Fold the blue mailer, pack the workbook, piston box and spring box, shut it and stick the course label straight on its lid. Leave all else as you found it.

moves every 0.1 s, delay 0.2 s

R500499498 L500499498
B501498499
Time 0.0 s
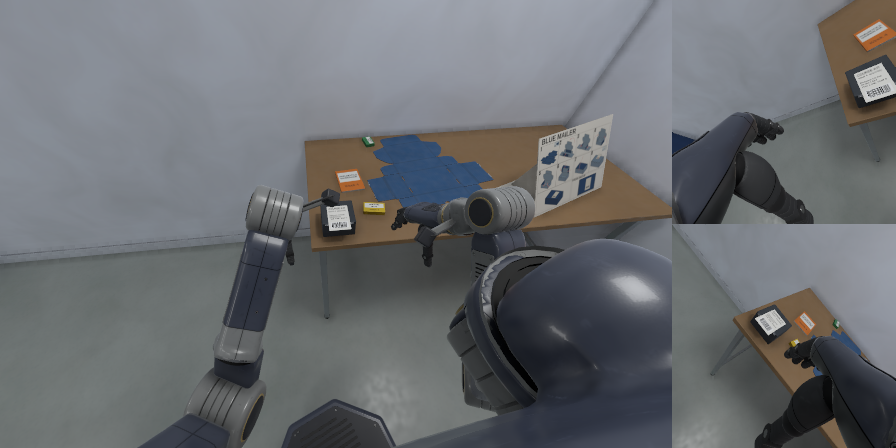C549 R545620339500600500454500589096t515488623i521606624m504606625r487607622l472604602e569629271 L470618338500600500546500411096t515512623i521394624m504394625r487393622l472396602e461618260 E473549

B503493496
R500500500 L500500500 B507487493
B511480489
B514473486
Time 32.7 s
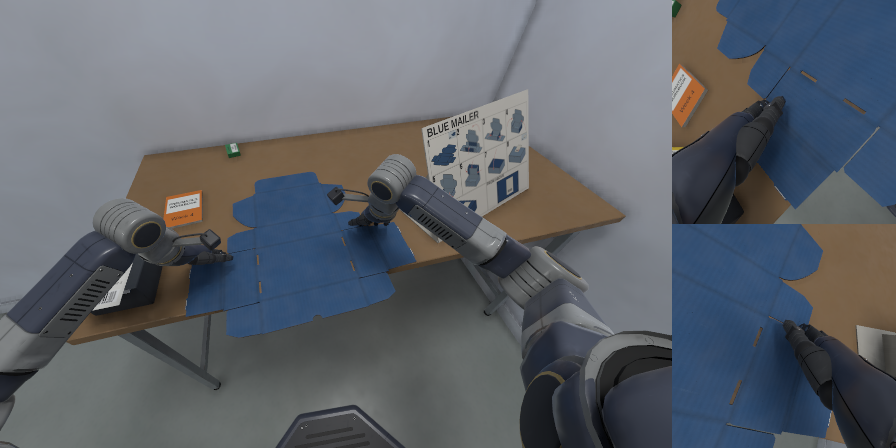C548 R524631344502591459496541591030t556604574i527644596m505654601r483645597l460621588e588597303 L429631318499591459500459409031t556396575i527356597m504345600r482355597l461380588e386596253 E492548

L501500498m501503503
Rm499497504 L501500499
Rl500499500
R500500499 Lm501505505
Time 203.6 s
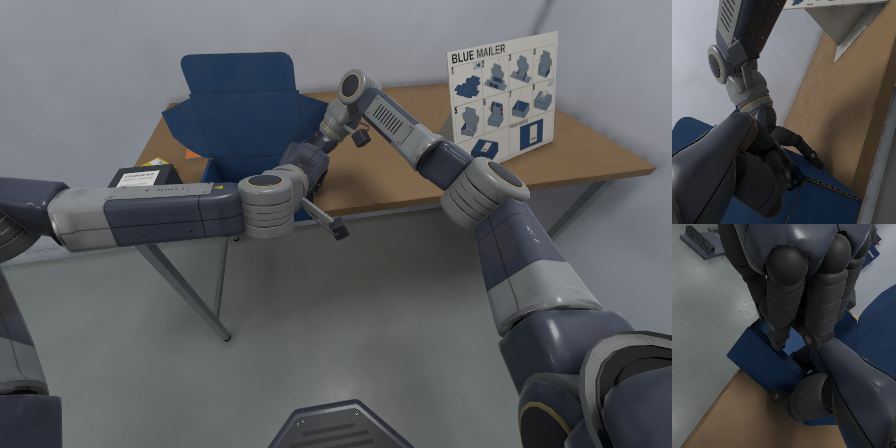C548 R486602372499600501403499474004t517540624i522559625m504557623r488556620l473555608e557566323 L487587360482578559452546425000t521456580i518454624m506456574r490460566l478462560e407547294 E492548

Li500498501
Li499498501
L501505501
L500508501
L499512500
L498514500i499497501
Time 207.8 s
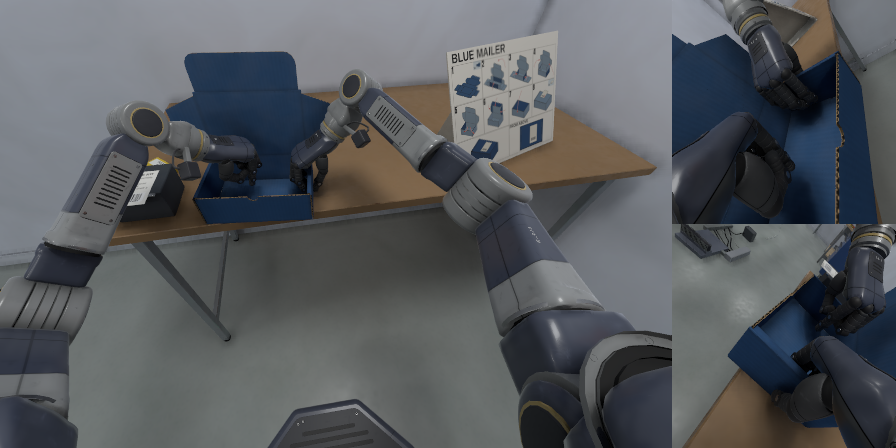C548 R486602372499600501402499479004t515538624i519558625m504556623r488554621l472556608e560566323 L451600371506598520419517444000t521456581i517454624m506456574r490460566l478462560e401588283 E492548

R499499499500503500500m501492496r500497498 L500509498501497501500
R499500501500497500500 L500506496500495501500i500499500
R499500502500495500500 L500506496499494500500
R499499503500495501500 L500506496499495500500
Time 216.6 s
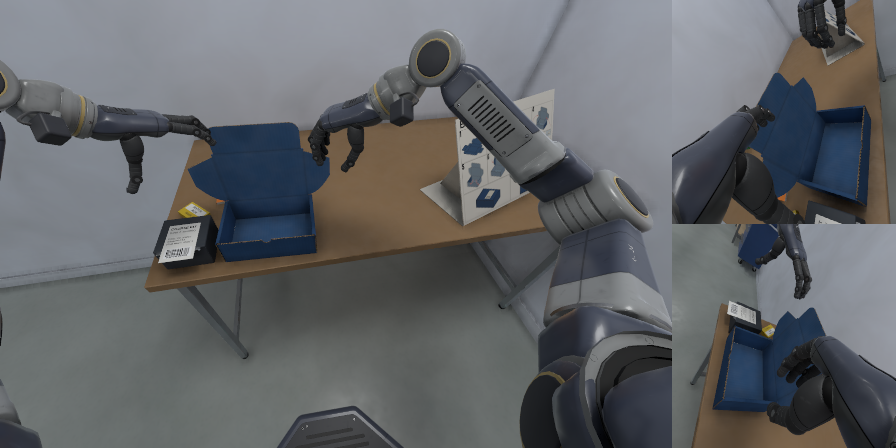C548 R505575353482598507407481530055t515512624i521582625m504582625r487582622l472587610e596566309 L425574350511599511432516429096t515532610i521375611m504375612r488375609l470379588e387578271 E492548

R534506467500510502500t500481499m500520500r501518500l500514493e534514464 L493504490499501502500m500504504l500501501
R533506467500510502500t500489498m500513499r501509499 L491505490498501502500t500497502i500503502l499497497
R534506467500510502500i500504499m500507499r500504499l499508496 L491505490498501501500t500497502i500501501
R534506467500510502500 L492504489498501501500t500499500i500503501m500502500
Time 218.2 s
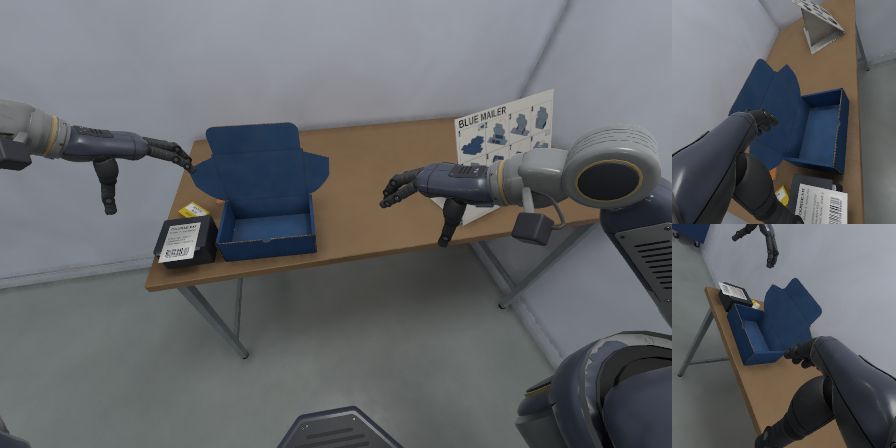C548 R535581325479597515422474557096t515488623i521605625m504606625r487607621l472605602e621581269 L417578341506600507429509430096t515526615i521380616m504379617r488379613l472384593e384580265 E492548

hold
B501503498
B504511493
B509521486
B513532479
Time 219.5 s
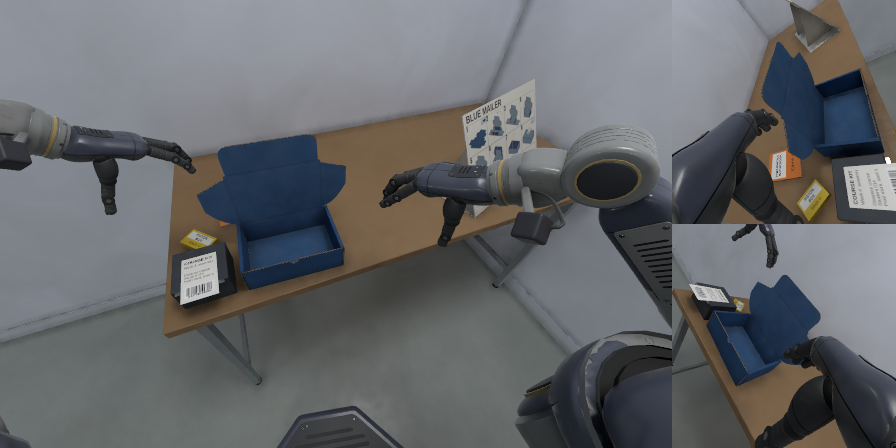C548 R535581325479597515422474557096t515488623i521605625m504606625r487607621l472605602e624581270 L417578342506600507429509430096t515526615i521380616m504379617r488379613l472384593e387580263 E492548

B519546470
B516539474
B512530480
B508520487
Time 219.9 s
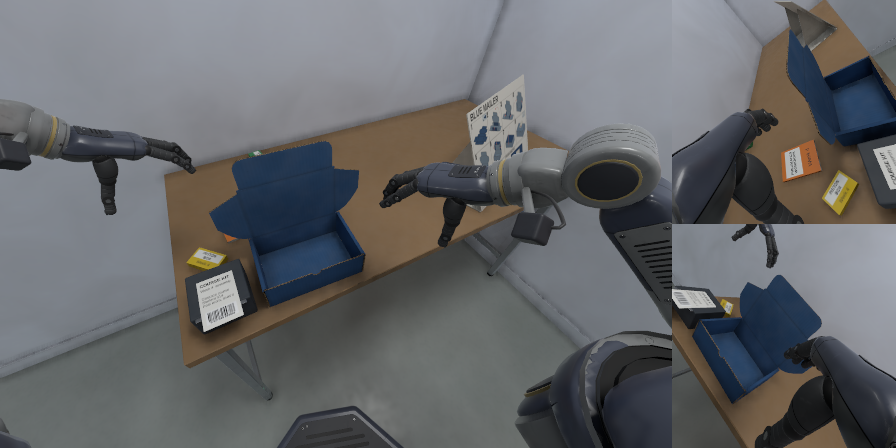C548 R535581325479597515422475557096t515488623i521605625m504606625r487607621l472605602e624581269 L418578341506600507429509430096t515526615i521380616m504379617r488379613l472384593e386580264 E492548

B504510494
hold
hold
hold
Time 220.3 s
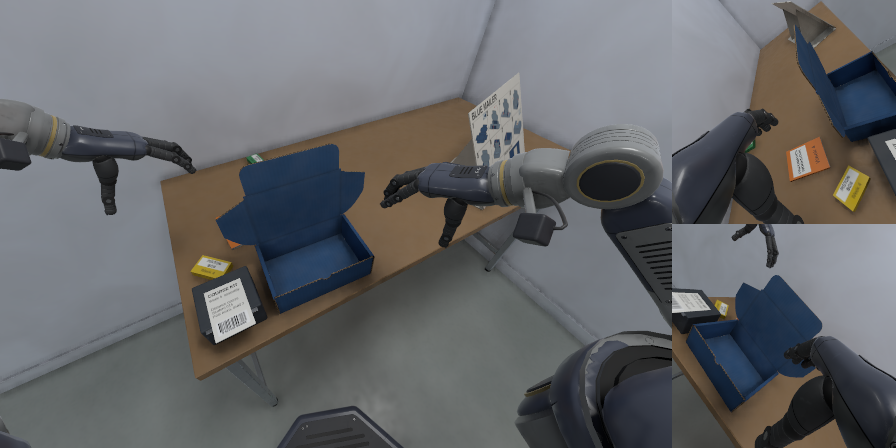C548 R535581325479597515422474557096t515488623i521605625m504606625r487607621l472605602e621581269 L418578341506600507429509430096t515526615i521380616m504379617r488379613l472384593e384580265 E492548

hold
hold
hold
hold
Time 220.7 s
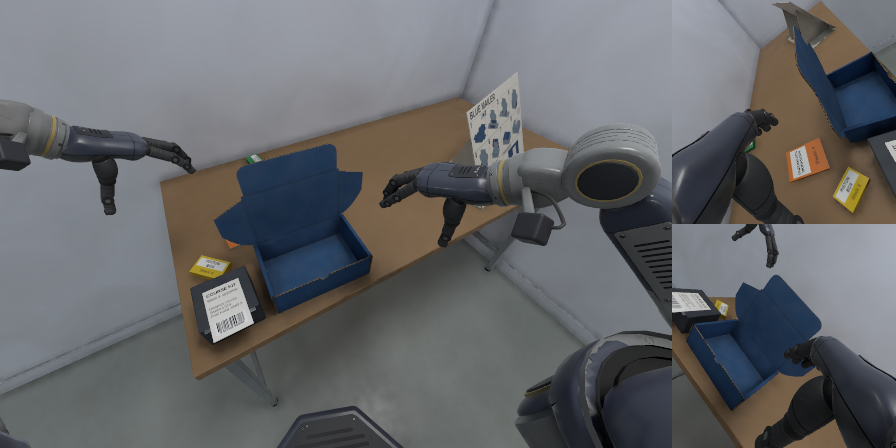C548 R535581325479597515422474557096t515488623i521605625m504606625r487607621l472605602e621581269 L417578341506600507429509430096t515526615i521380616m504379617r488379613l472384593e384580265 E492548

hold
hold
hold
hold
hold
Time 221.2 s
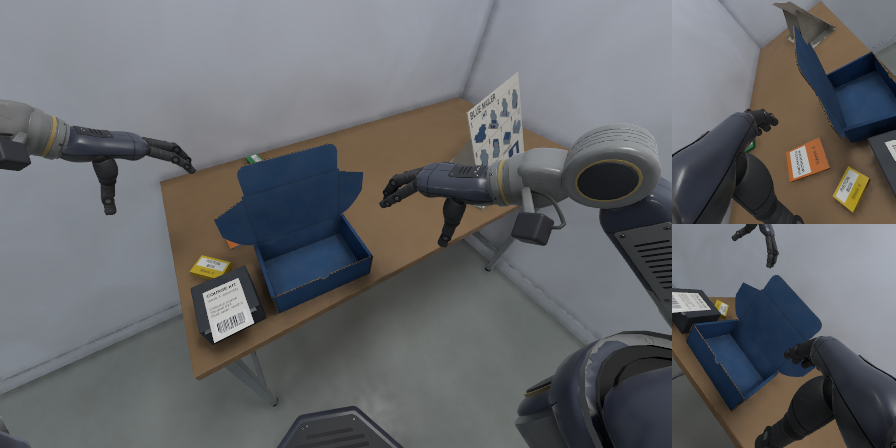C548 R535581325479597515422474557096t515488623i521605625m504606625r487607621l472605602e621581269 L417578341506600507429509430096t515526615i521380616m504379617r488379613l472384593e384580265 E492548

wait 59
L502512517
L503525535
L504531541
L504531540
L506532537500501501500
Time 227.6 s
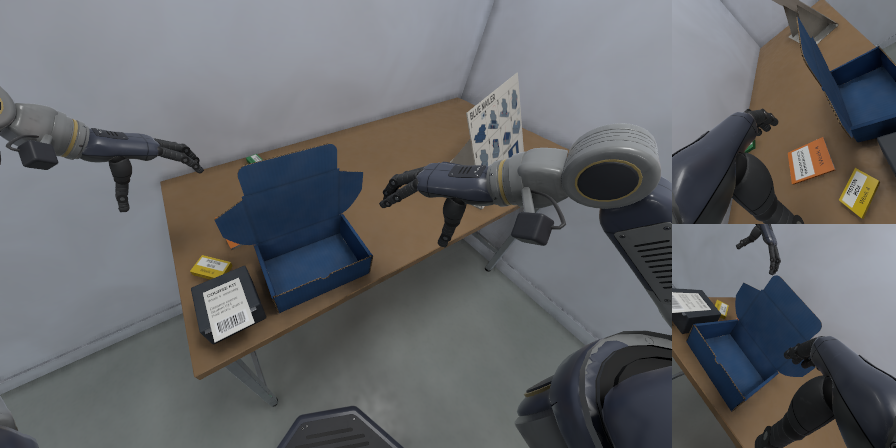C548 R535581325479597515422474557096t515488623i521605625m504606625r487607621l472605602e621581269 L418587354506600506429509430096t515526615i521380616m504379617r488379613l472384593e388582272 E492548

L509535533499502501500e516500521
L513539527497506503500
L517542521494509504500
L519544517493510504500
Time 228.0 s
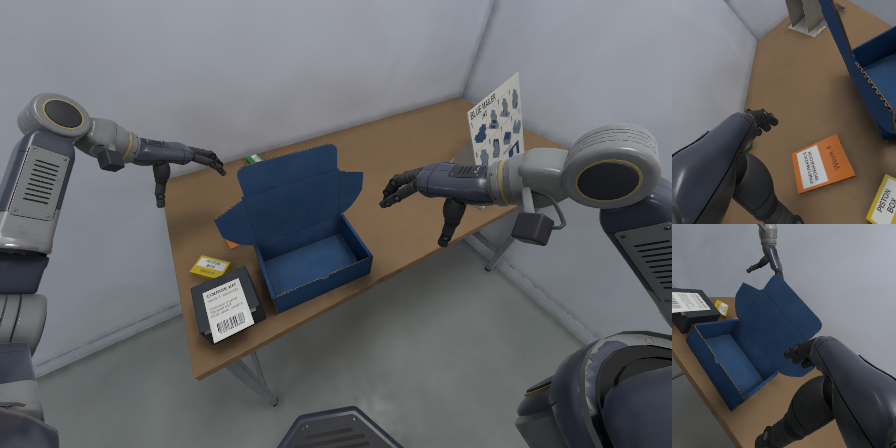C548 R535581325479597515422474557096t515488623i521605625m504606625r487607621l472605602e621581269 L421601367505600504427506432096t515526615i521380616m504379617r488379613l472384593e395582281 E492548

L518542513494510504500
L511525507497506503500
hold
L500499498
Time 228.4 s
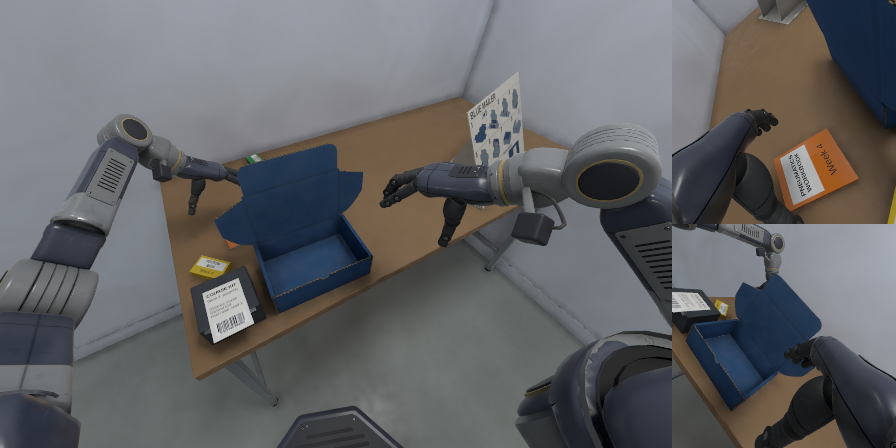C548 R535581325479597515422474557096t515488623i521605625m504606625r487607621l472605602e621581269 L428619374499600493418495443096t515526615i521380616m504379617r488379613l472384593e406581290 E492548

hold
hold
hold
hold
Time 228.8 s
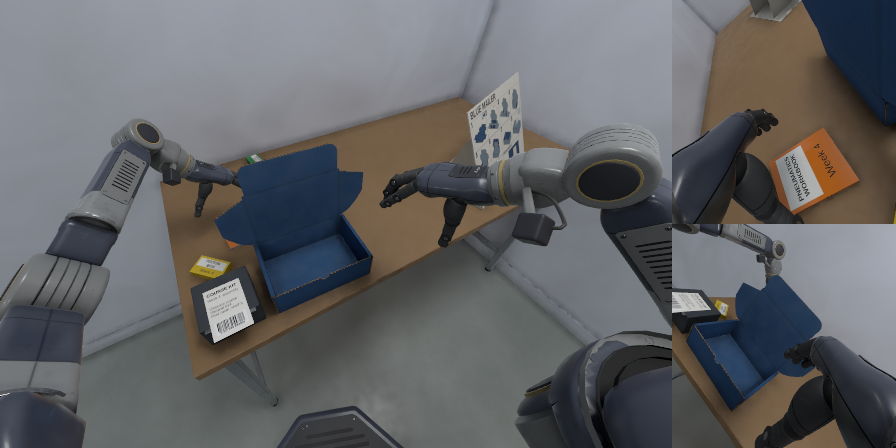C548 R535581325479597515422474557096t515488623i521605625m504606625r487607621l472605602e621581269 L429620374499600493418495444096t515526615i521380616m504379617r488379613l472384593e406582291 E492548

hold
hold
L499514499
L500529500
L500535500
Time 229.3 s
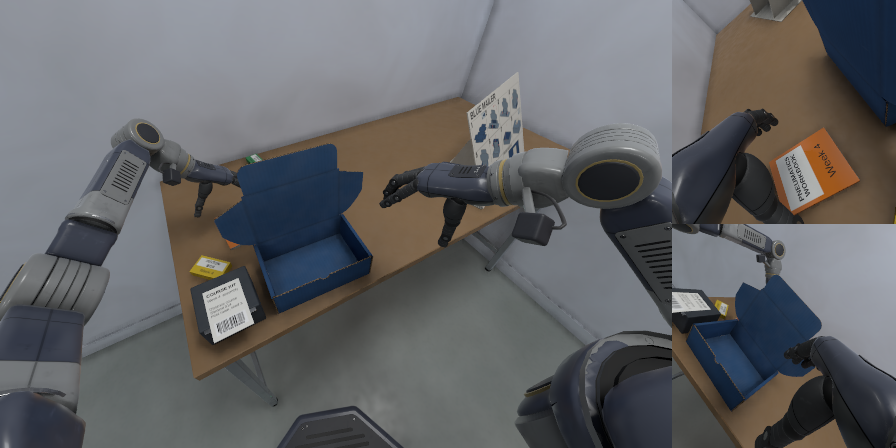C548 R535581325479597515422474557096t515488623i521605625m504606625r487607621l472605602e621581269 L428622374499600493418495443096t515526615i521380616m504379617r488379613l472384593e406583290 E492548

L500534499e505510500
L500530498
L500524499
L500518499500500500500
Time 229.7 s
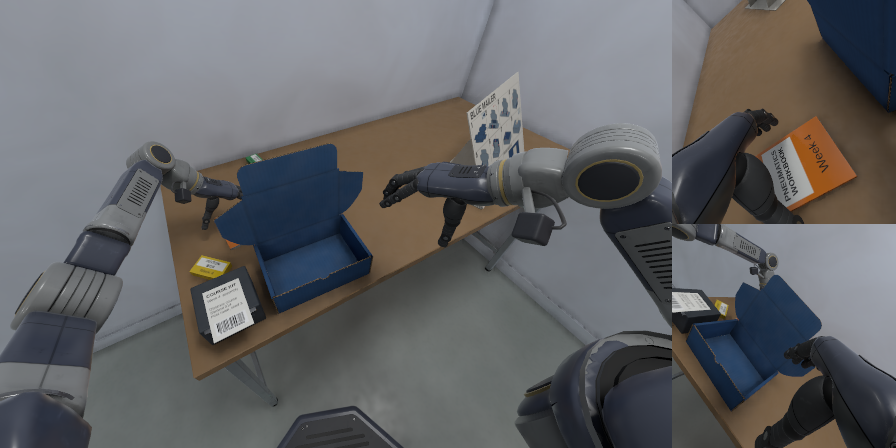C548 R535581325479597515422474557096t515488623i521605625m504606625r487607621l472605602e621581269 L429636374499600493418495443096t515526615i521380616m504379617r488379613l472384593e408588289 E492548

L500512499
L500506499
L500505498
Lt500495503i500509506m500508506r500508506l500508506
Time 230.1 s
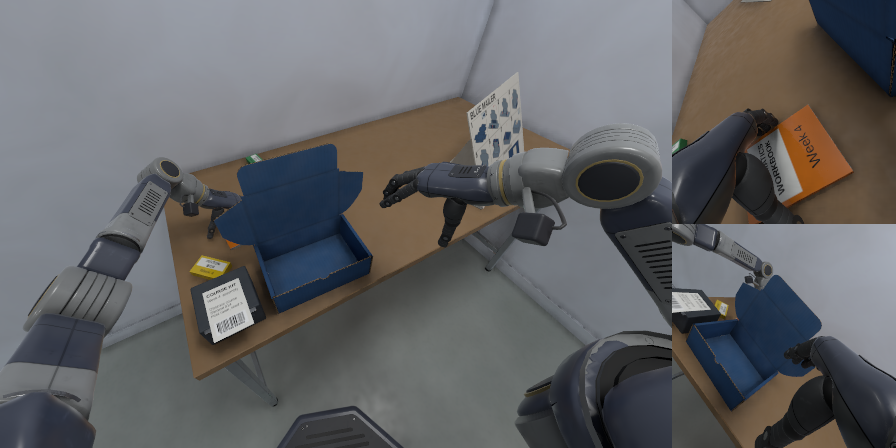C548 R535581325479597515422474557096t515488623i521605625m504606625r487607621l472605602e621581269 L429642375499600494418496443096t515526615i521380616m504379616r488379613l472384593e410590290 E492548

Lt500489506i500512508m500511508r500512508l500511509
Lt500489506i500513508m499512508r500512507l500511508
Lt500492505i500500499m499514507r500513504l500511506
Lt500496503m499515505r500513501l500509505
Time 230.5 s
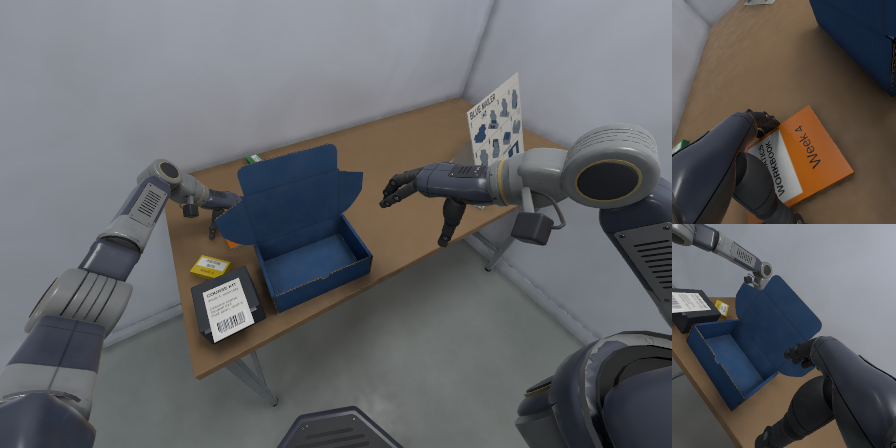C548 R535581325479597515422474557096t515488623i521605625m504606625r487607621l472605602e621581269 L429642376501600495418498443096t515520619i521388621m505382619r488388619l472394601e409590290 E492548

Lt500495502m500516504r500511501
Lt500497501m500516504r500500501
Lt500497501l500503501
Lr500498500l500503501
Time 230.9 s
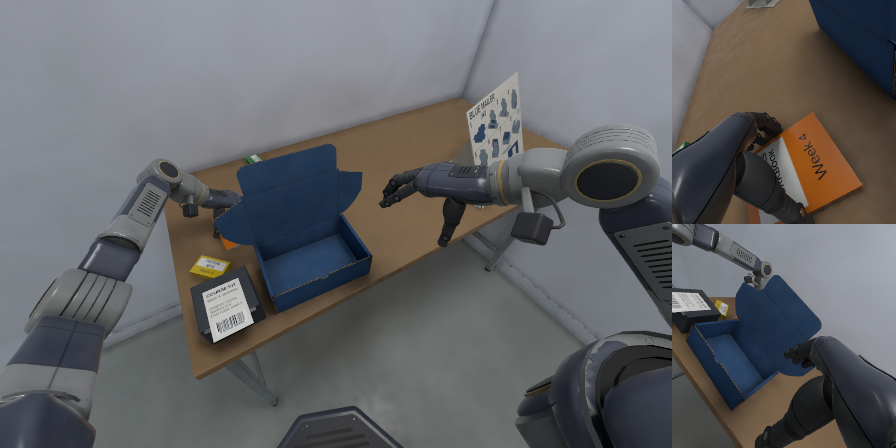C548 R535581325479597515422474557096t515488623i521605625m504606625r487607621l472605602e621581269 L429641376501600496417499444096t515516622i521386619m504385622r488399621l472403606e409590290 E492548

hold
Lr500499500
hold
Lt500495502i500501501m500504501r500496500l500488494
Lt500487503i500505502m500506501
Lt500479504i500509503m500509502
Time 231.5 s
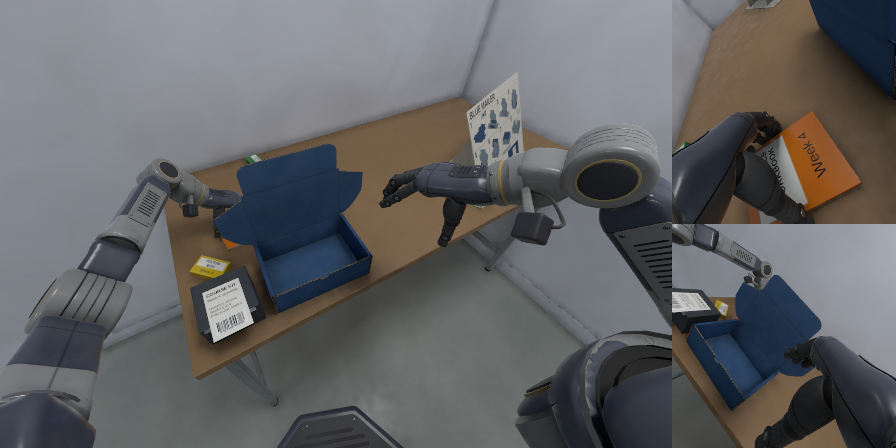C548 R535581325479597515422474557096t515488623i521605625m504606625r487607621l472605602e621581269 L429641376501600496417499444096t515513623i521386619m504385622r488394622l472404606e409590290 E492548

Lt500480504r500501500
Lt500481503i500508503m500514504r500506501l500501501
Li500509503r500507502
Lr500506502
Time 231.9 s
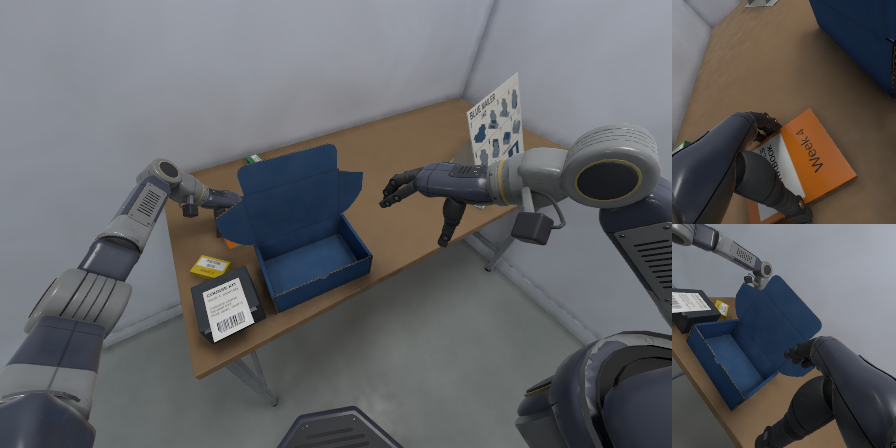C548 R535581325479597515422474557096t515488623i521605625m504606625r487607621l472605602e621581270 L429641376501600496418498443096t515506625i521389621m505384621r487390620l472395602e409590290 E492548

hold
hold
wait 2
L498501496i500510504r501506502
L498494496
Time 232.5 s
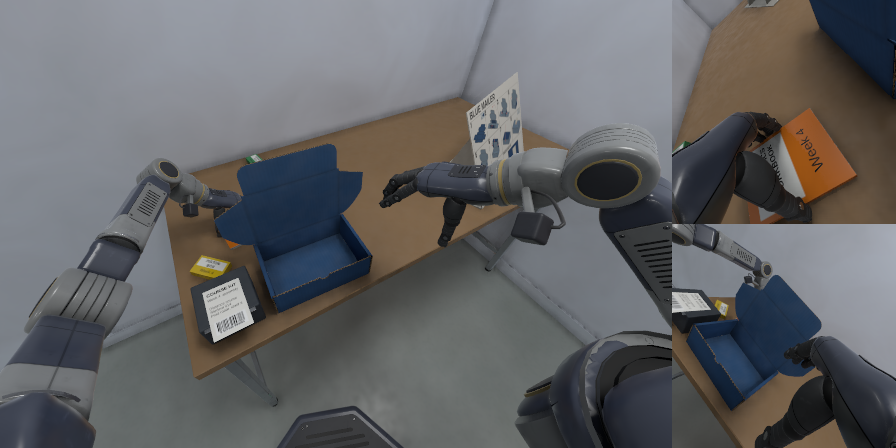C548 R535581325479597515422474557096t515488623i521605625m504606625r487607621l472605602e621581269 L429641376501600496418498443096t516506625i521390621m505385621r487391621l472396603e409590290 E492548

L498486497t499483503i500512504r501508502l500501500
L499477498t499482503m500505502
L500466498t499480503i500509502m500503501r500506501
L500458498
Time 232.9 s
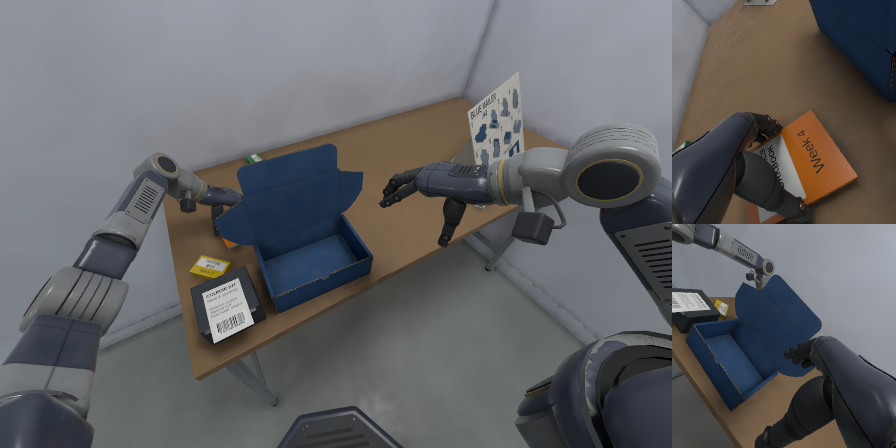C548 R535581325479597515422474557096t515488623i521605625m504606625r487607621l472605602e621581269 L429634375499600493418495443096t516508624i521392622m504392624r488393621l472398603e408588289 E492548

L500456498e494478505
L500460499
L500475499
hold
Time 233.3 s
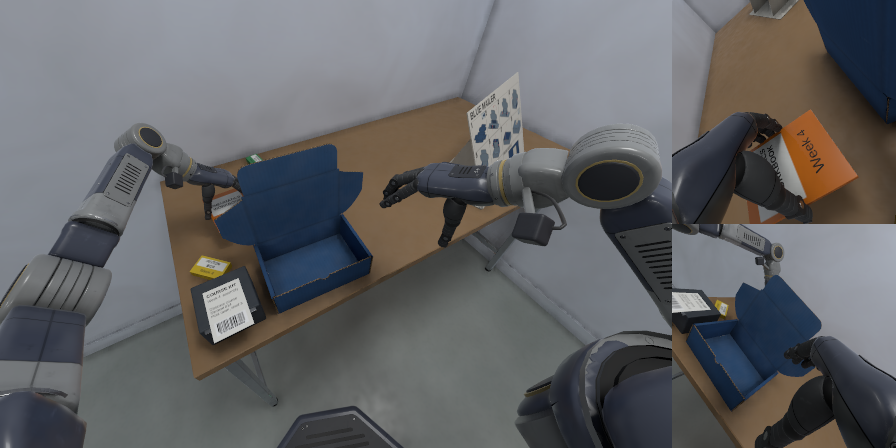C548 R535581325479597515422474557096t515488623i521605625m504606625r487607621l472605602e621581269 L428618375499600493418495443096t516507625i521391622m504391624r487392621l472397603e405580291 E492548

hold
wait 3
L499500499
hold
Lt498480503m500503501r501506502
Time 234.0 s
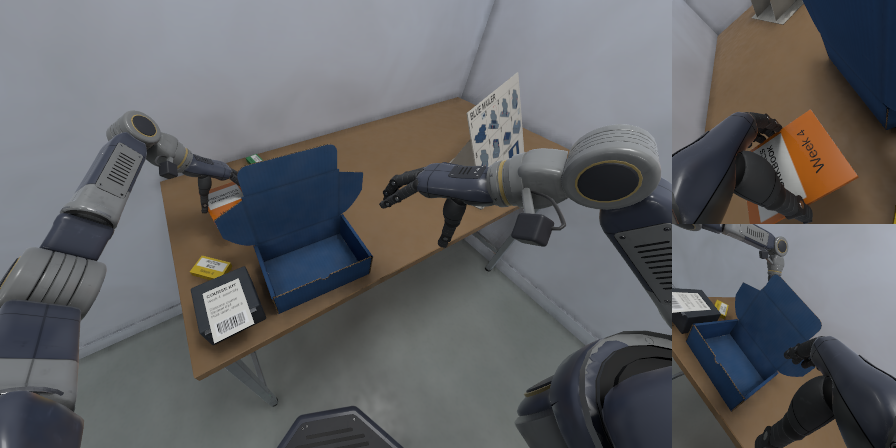C548 R535581325479597515422474557096t515488623i521605625m504606625r487607621l472605602e621581269 L429616375499600493418495443096t516507625i521391622m504391624r487392621l472397603e405579291 E492548

hold
hold
hold
Lm500503500r501508502
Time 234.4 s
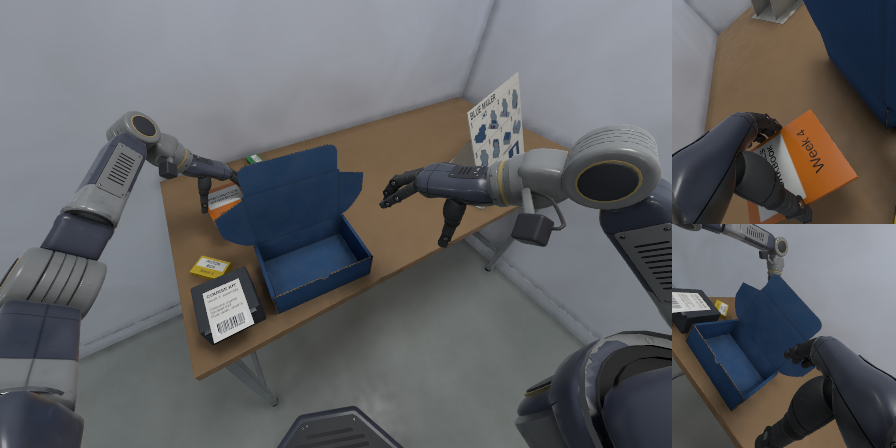C548 R535581325479597515422474557096t515488623i521605625m504606625r487607621l472605602e621581269 L428616375499600493418495443096t515507625i521391622m504391624r488392621l472397603e406579291 E492548

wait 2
L494482488
L487464476
L484458472
L485458472e481488487
L485459472e482486487
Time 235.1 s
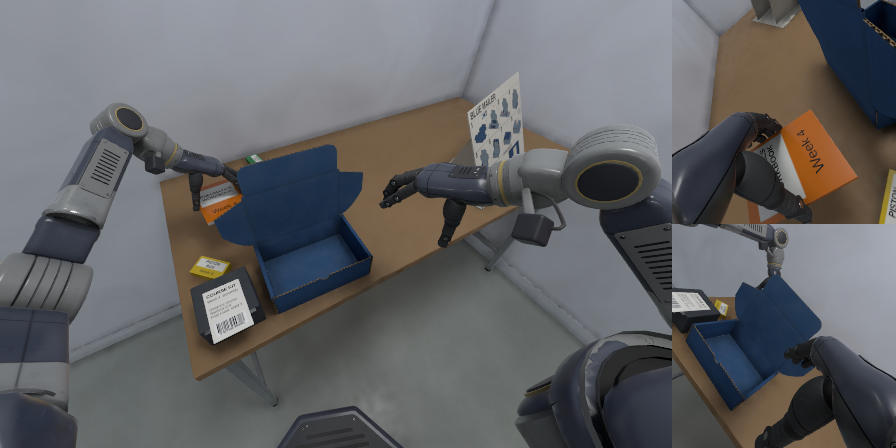C548 R535581325479597515422474557096t515488623i521605625m504606625r487607621l472605602e621581268 L425607368499600493418495443096t515507625i521391622m504391623r488392621l472397603e399578286 E492548

L487461471e484487487
L494465466
L501471460500500500500
L510482456501500500500
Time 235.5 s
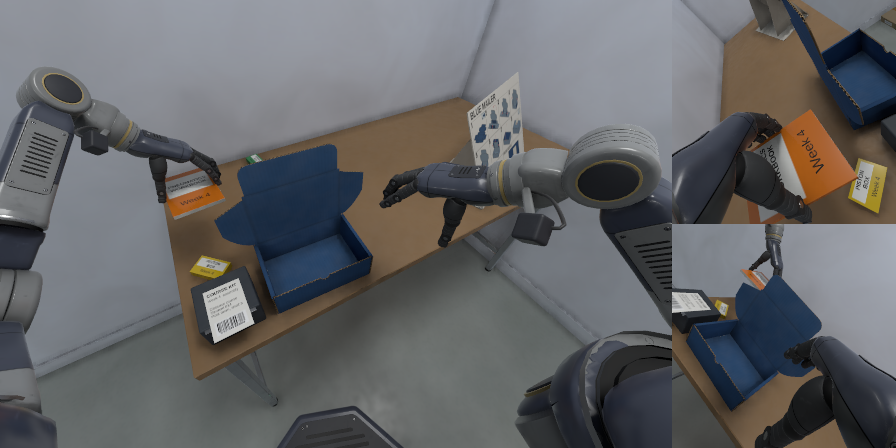C548 R535581325479597515422474557096t515488623i521605625m504606625r487607621l472605602e621581269 L419589356498600493418495443096t515507625i521391622m504391623r488392621l472397603e391573279 E492548

L517492454502501499500e487516475
L521498453502501499500e484511469
L523500453e487509471
L524500454501500499500e491511475
